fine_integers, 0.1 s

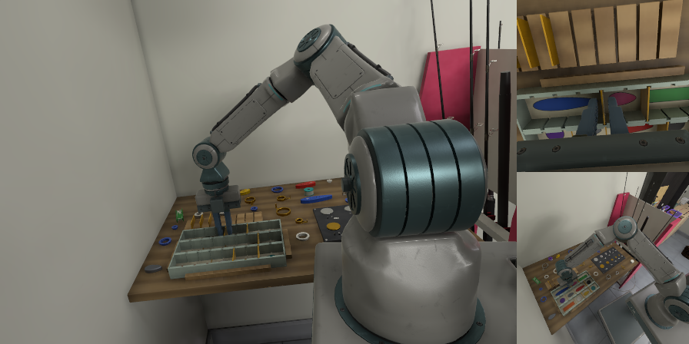R 427 -403 30, -1 0 -100, -98 -18 1, 16. Base. Camera 141 342 485, 21 -91 -35, -98 -18 -12
42703,-40293,2961,24144,-20036,-138,1577,0,0,0

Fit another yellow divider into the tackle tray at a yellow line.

42706,-40304,3348,24143,-20035,-134,1577,-10,0,5
